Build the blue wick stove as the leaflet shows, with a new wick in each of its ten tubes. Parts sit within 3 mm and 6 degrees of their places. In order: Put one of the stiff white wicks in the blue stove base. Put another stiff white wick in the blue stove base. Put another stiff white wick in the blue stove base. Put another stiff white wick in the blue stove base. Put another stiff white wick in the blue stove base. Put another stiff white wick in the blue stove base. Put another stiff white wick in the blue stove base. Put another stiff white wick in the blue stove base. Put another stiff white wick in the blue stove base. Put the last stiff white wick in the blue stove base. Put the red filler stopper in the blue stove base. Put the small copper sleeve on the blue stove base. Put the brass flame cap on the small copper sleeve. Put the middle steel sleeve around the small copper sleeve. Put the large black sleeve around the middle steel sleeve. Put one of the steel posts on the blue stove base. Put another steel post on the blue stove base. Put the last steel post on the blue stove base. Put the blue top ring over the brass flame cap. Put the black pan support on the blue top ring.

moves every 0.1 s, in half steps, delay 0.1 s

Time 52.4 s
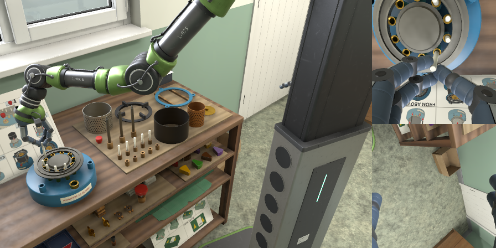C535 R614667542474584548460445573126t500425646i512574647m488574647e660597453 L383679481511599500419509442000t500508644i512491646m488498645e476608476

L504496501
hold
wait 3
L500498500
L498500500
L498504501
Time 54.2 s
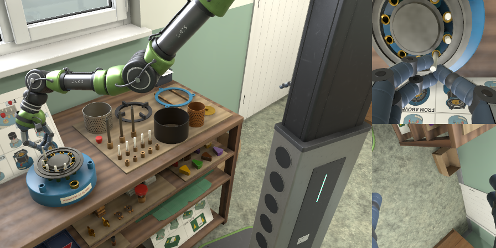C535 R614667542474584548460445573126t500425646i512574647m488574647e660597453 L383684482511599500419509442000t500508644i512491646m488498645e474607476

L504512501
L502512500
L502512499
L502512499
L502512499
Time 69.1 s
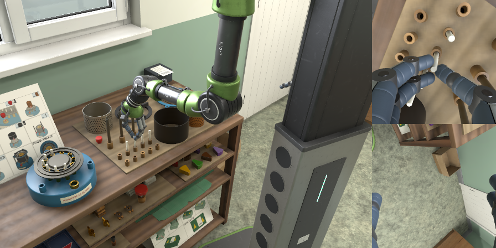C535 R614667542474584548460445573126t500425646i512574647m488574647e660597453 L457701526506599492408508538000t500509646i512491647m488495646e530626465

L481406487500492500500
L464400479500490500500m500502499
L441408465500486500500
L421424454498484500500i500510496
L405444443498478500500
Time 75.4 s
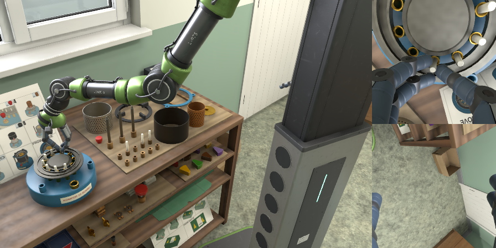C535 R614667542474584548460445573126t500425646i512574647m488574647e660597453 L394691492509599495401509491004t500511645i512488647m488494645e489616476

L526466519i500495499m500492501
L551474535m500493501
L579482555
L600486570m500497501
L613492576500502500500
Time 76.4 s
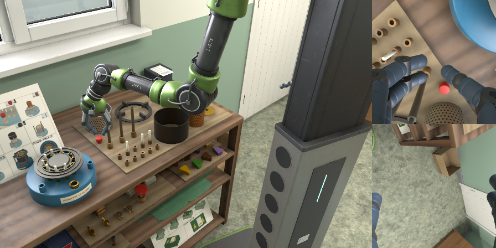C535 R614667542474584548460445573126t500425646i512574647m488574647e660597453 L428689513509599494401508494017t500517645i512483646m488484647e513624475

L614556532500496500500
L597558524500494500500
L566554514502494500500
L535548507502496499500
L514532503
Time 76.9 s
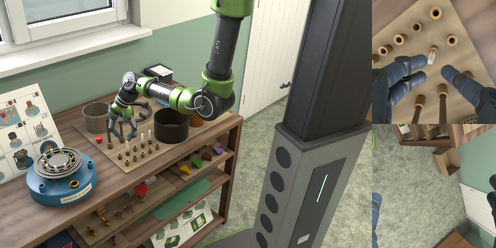C535 R614667542474584548460445573126t500425646i512574647m488574647e660597453 L449700519508599494401508492017t500517645i512483646m488484647e525626469

L503516503
hold
L500500500
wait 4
L499500498
hold
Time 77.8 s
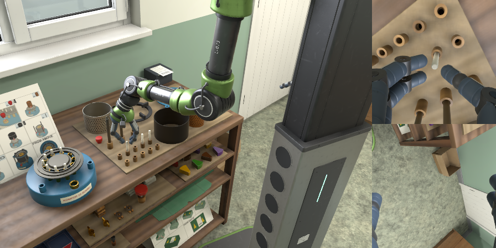C535 R614667542474584548460445573126t500425646i512574647m488574647e660597453 L449703520509599495401509491017t500517645i512483646m488484647e525626469

hold
hold
L500504500t500496500i500503500m500504500
L502506500t500495500i500504500m500505500
Lt500495500m500505500
Lt500495500i500504500m500505500
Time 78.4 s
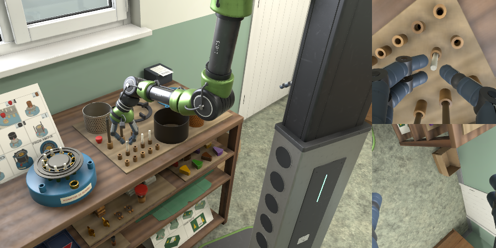C535 R614667542474584548460445573126t500425646i512574647m488574647e660597453 L449704519509599495401509491012t500514645i512485646m488486647e525626470

Lt500495500i500504500m500505500
L500496498t500495500i500504500m500505500
L500480498t500495500i500504500m500505500
L500462498500498500500t500498499i500501499m500501499
L494450492500490500500t500496497i500504498m500502498
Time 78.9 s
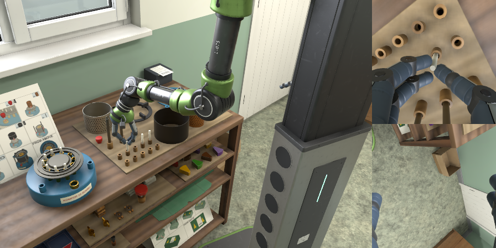C535 R614667542474584548460445573126t500425646i512574647m488574647e660597453 L449704519509599495401509491000t500508646i512489647m488493647e525626469

L486444482500480500500t500493496i500507497m500504498
L469432466498470500500m500504498
L456420452498462500500i500508497
L446412443500456500500
L443414438500454500500
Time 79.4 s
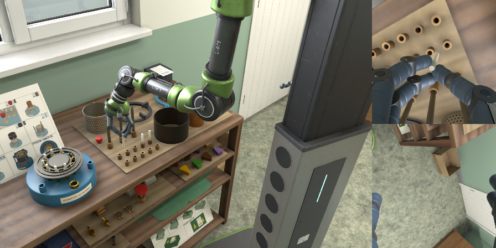C535 R614667542474584548460445573126t500425646i512574647m488574647e660597453 L445691515510599496403509476000t500506644i512489646m488496645e525626469

L441426440498454500500
L440440444498454500500
L437456447498454501500
L436470451498454501500
L433484453498454500500
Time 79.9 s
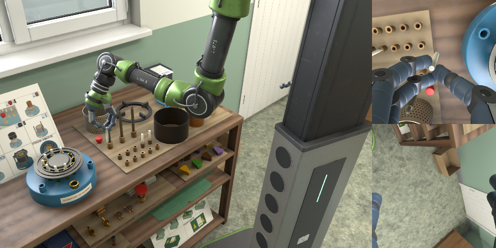C535 R614667542474584548460445573126t500425646i512574647m488574647e660597453 L432676502510599500417509445000t500506644i512489646m488497645e517625472

L431492456500454500500
L424498456500454500500
L419504461500456502500
L411510468498458501500
L407516475498460501500
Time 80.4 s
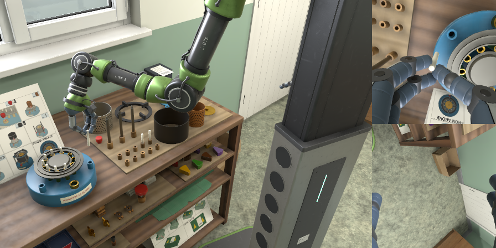C535 R614667542474584548460445573126t500425646i512574647m488574647e660597453 L417675493510599503440509421000t500506644i512489646m488497645e503622476

L422518483500468500500
L443518490500478500500
L470512495500488502500
hold
hold
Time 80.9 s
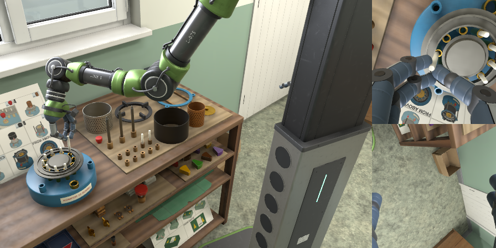C535 R614667542474584548460445573126t500425646i512574647m488574647e660597453 L401679490510599505458508410000t500506644i512489646m488497645e486615478

hold
L502498500
hold
hold
L504500501
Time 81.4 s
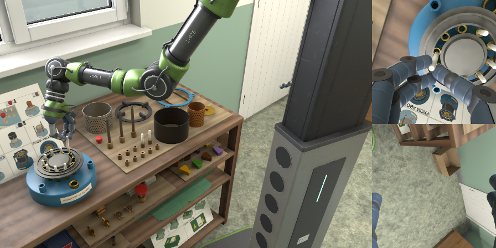C535 R614667542474584548460445573126t500425646i512574647m488574647e660597453 L401679489509600505459508409000t500506644i512489646m488497645e486614478

L504502501t500496498i500509496
L504508501
L504510501
L502512499
L502512499
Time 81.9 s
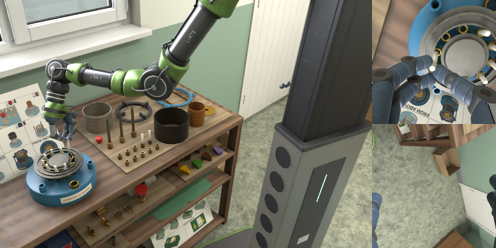C535 R614667542474584548460445573126t500425646i512574647m488574647e660597453 L401680490509600505459508409000t500507644i512490646m488497645e486614479

L502512499
L500512498
L500512498
L500512498
L500512498
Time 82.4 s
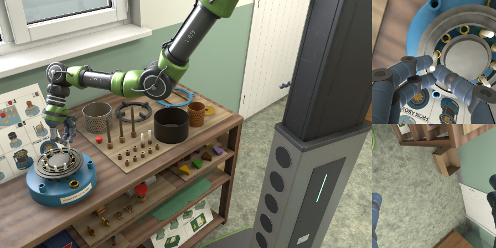C535 R614667542474584548460445573126t500425646i512574647m488574647e660597453 L401683489509600505459508409000t500507644i512490646m488497645e486614479

L500514498
L500514498
L498512500
L500512500
L500512500
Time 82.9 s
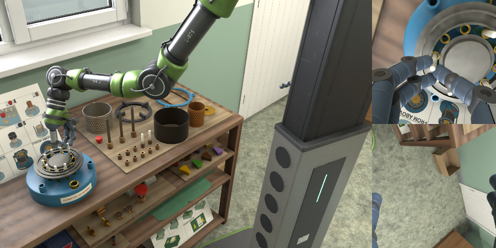C535 R614667542474584548460445573126t500425646i512574647m488574647e660597453 L401686489509600505459508409000t500507644i512490646m488497645e485614479

L502512499
L502512499
L502512499
L500512500
L502512500
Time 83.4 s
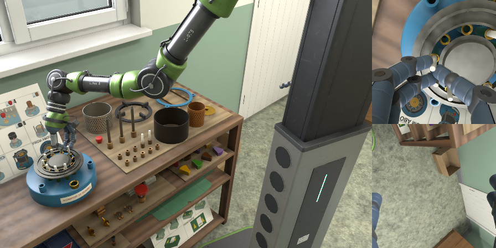C535 R614667542474584548460445573126t500425646i512574647m488574647e660597453 L401689489509600505459508409000t500507644i512490646m488497645e484613479

L502512500
L502510500
L502506499
hold
hold
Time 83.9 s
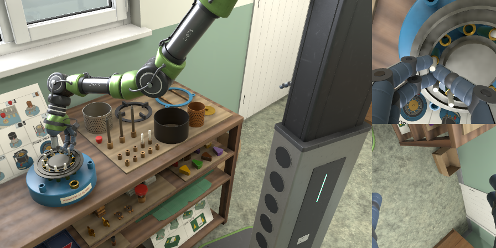C535 R614667542474584548460445573126t500425646i512574647m488574647e660597453 L400692489509600505459508409000t500507644i512490646m488497645e483613479

hold
hold
hold
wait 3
L502496500t500497499i500505498
Lt500499500i500501500m500501500
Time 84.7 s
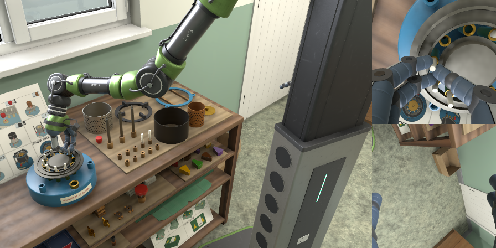C535 R614667542474584548460445573126t500425646i512574647m488574647e660597453 L401692489509600505459508409000t500507644i512490646m488497645e483613479

L502494500t500501500i500499500m500498500
L502492499t500503500i500497500m500497500
L504482499t500504500i500496500m500495500
L506470501t500507500i500494500m500491501
L520464509500506500500t500507500m500491501
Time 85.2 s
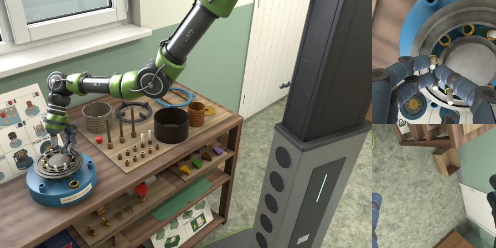C535 R614667542474584548460445573126t500425646i512574647m488574647e660597453 L401690489509600505459508409004t500511645i512486646m488493645e484613479

L541466518500512500500i500498500m500493501
L568468531500522498500m500495501
L590466543500528498500
L604470553500532500500t500501501m500498501
L610478562500532500500
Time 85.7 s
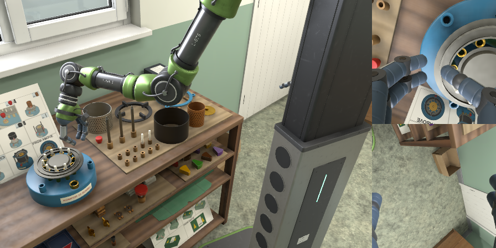C535 R614667542474584548460445573126t500425646i512574647m488574647e660597453 L412683495509599504447508415016t500517645i512483646m488484646e494618478

L608496570500528500500
L605512576502524499500
L601528576502522499500
L598536578502520499500
L597544576500520498500
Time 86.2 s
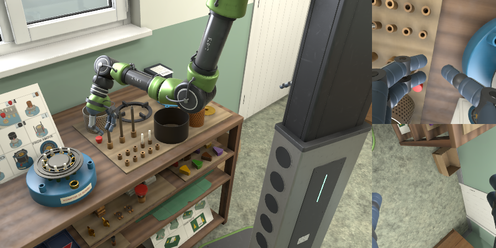C535 R614667542474584548460445573126t500425646i512574647m488574647e660597453 L436685512510600502431508428018t500518646i512483646m488483647e514624476

L597548574500518498500
L598550572500518498500
L598552570502518500500
L589550563502518500500
L579546555502516500500
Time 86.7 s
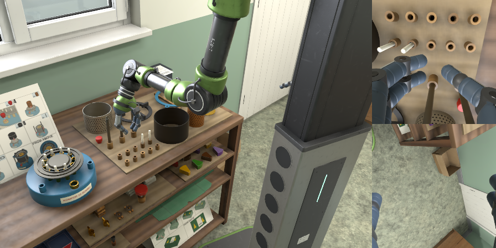C535 R614667542474584548460445573126t500425646i512574647m488574647e660597453 L454695526510600500423508437018t500518646i512483646m488483647e520625475

L553544536500512498500
L528540519
L509528506
hold
hold
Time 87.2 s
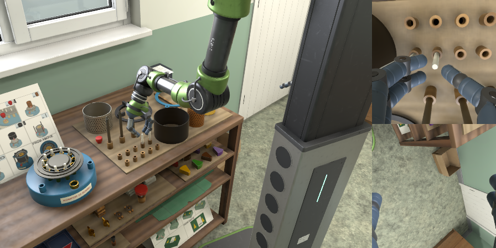C535 R614667542474584548460445573126t500425646i512574647m488574647e660597453 L463703532511599500419508442018t500518646i512483646m488483647e522625476

hold
hold
L500502500t500494500i500504501m500505500
L500506500
Lt500494500i500505500m500505500
Lt500494500i500506500m500505500
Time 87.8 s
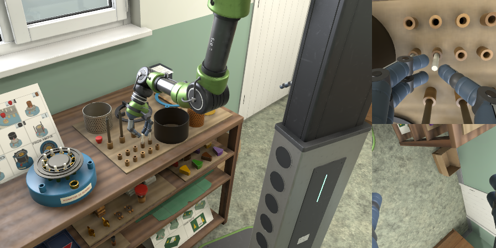C535 R614667542474584548460445573126t500425646i512574647m488574647e660597453 L463704532511599500419509442010t500513646i512486647m488487647e522625476

Lt500494500i500506500m500505500
L500496500t500494500i500506500m500505500
L500480498t500499500i500501500m500505500
L499462498t500496498i500504498m500502499
L489454487500502500500t500493496i500507496m500503498
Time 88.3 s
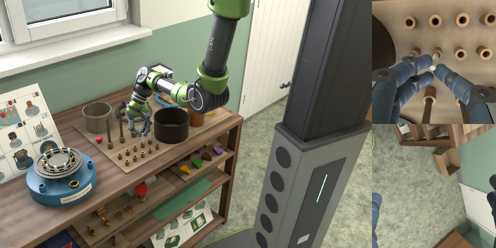C535 R614667542474584548460445573126t500425646i512574647m488574647e660597453 L462703532511599500419509442000t500509647i512489648m488494647e522625476

L473454475500506500500t500490495i500509496m500504497
L451454455500512500500t500492496
L432450442500516500500i500510497
L419448428500518500500i500510496
L414446423500520502500
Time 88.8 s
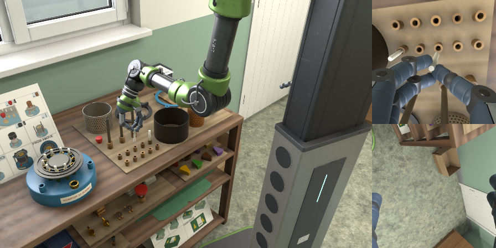C535 R614667542474584548460445573126t500425646i512574647m488574647e660597453 L452691523511599499414509449000t500506645i512490647m488496645e522625473

L413448419500518502500
L416448415500518502500
L419448412500514502500
L422450408500510502500
L423456405500508502500
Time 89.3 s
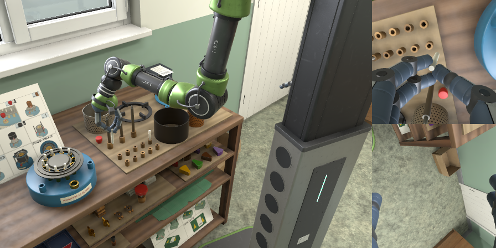C535 R614667542474584548460445573126t500425646i512574647m488574647e660597453 L436682507510599499409509459000t500506645i512490647m488496645e521625471

L421464402500506500500
L419478402500508500500
L416490405500510500500
L416500413500512502500
L422506423500512502500
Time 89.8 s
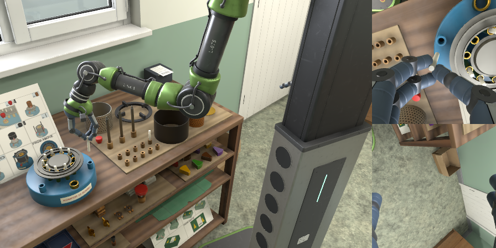C535 R614667542474584548460445573126t500425646i512574647m488574647e660597453 L417676485511599498406509466000t500506645i512490647m488496645e511624470

L440510442498510501500
L460512461
L480508481500504502500
hold
hold
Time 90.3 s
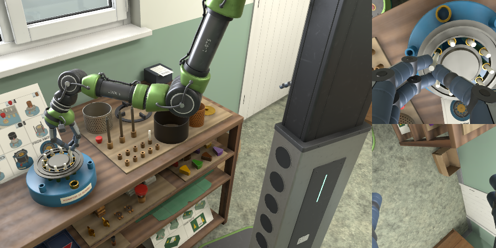C535 R614667542474584548460445573126t500425646i512574647m488574647e660597453 L408679477510599497405509470000t500506645i512490647m488496645e505622470

hold
hold
L502500500499500498500i500511495
L502502500497500497500
L502506500
L502508500499500498500
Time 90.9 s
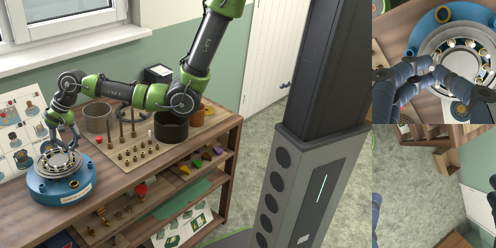C535 R614667542474584548460445573126t500425646i512574647m488574647e660597453 L408679476511599497405509471000t500506645i512490647m488496645e504622470

L502512500
L502512500
L502514500
L502512500
L500514500
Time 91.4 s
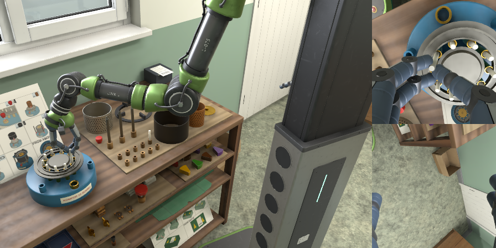C535 R614667542474584548460445573126t500425646i512574647m488574647e660597453 L408681477512599496405510471000t500506645i512490647m488496645e503622470

L500514500t500494498
L500514502
L500512502
L500512502
L500512502
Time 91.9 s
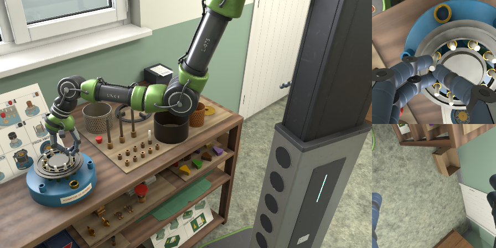C535 R614667542474584548460445573126t500425646i512574647m488574647e660597453 L408685477512599496405510471000t500507645i512490647m488496645e503622470

L500512502
L502514500
L502514500
L502512500
L502512500
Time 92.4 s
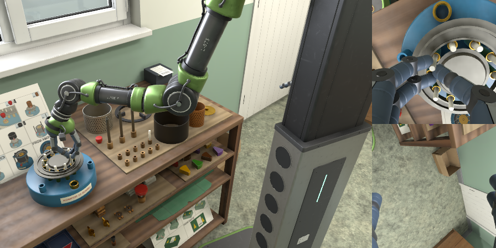C535 R614667542474584548460445573126t500425646i512574647m488574647e660597453 L407688477512599496405510471000t500507645i512490647m488496645e502622470

L502512500
L502514500
L500514500
L500512500
L502508499
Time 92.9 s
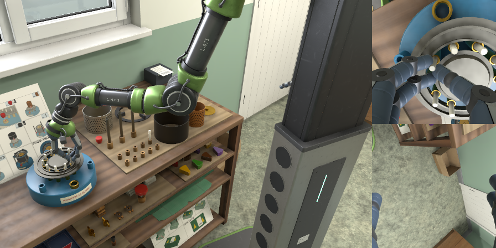C535 R614667542474584548460445573126t500425646i512574647m488574647e660597453 L407691477512599496405510471000t500507645i512490647m488496645e502622470

hold
hold
hold
Lt500495498i500508497
L502496500t500498499i500503499m500501500
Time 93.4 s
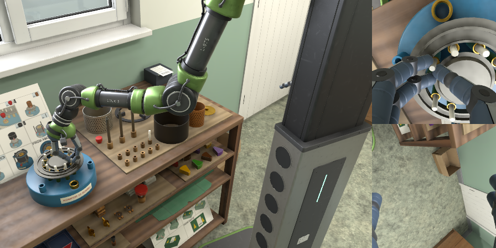C535 R614667542474584548460445573126t500425646i512574647m488574647e660597453 L407692477512599496405510471000t500507645i512490647m488496645e502622470

Lt500501500i500499500m500499500
L502492500t500502500i500498500m500497500
L505480503t500503500i500497500m500496500
L512466509t500504499i500496499m500495500
L536460528t500509500i500493499m500492501
